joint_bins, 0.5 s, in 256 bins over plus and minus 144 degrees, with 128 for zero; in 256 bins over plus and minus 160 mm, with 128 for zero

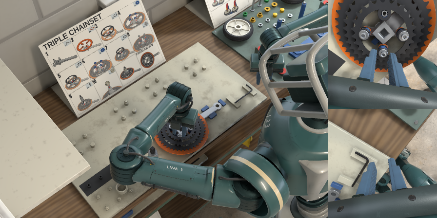R joints 108 67 -117 132 -92 78 -66, 331 -253 77, 0 -1 -100, -76 -65 0, 23. L joints 93 35 -101 112 -91 81 -167, 402 109 71, 1 0 -100, -90 -44 -1, 22. Torso joints 362. Base. Camera -178 693 1347, 43 -39 -81, -71 -70 -4

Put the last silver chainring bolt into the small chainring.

128 128 128 128 128 128 128 53 130 136 127 126 130 129 159 50 126 128 128 128
